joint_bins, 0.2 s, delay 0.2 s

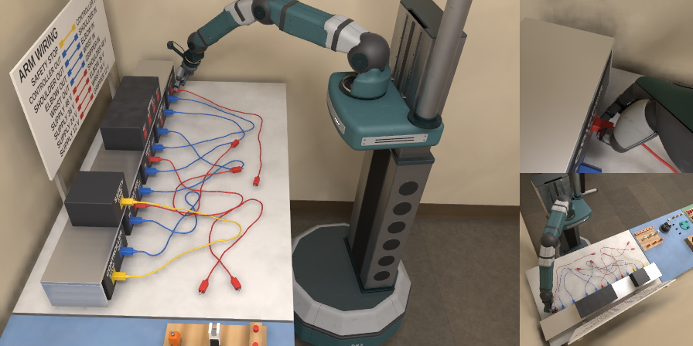R joints 42 76 54 25 77, 632 -469 841, 56 29 -78, -21 -86 -47, 0, tips 10 40 122, 15 63 125, 7 45 63. Torso joints 717. Base. Camera 504 1152 1814, -10 -74 -66, -99 12 1

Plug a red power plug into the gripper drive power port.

129 128 129 126 127 0 128 128 128 128 128 128 128 128 128 128 128 128 128
